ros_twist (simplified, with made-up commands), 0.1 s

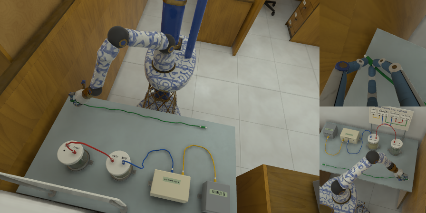R 401 -499 67, -1 -69 -72, 8 72 -69, 11, tips 0 -21 146, 10 3 146, -10 3 146. Base. Camera 951 82 1102, -52 -4 -85, -19 98 7

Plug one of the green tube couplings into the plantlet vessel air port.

twist: {linear: {x: 0.103, y: 0.040, z: 0.089}, angular: {x: 0.41, y: -0.40, z: -0.37}}
gripper: {position: 0.000}
thumb: {thumb_x: 0.000, thumb_y: 0.000, thumb_z: 0.000}
index: {index_x: 0.000, index_y: 0.000, index_z: 0.000}
middle: {middle_x: 0.000, middle_y: 0.000, middle_z: 0.000}
cmd_vel: {linear: {x: 0.000, y: 0.000}, angular: {z: 0.00}}
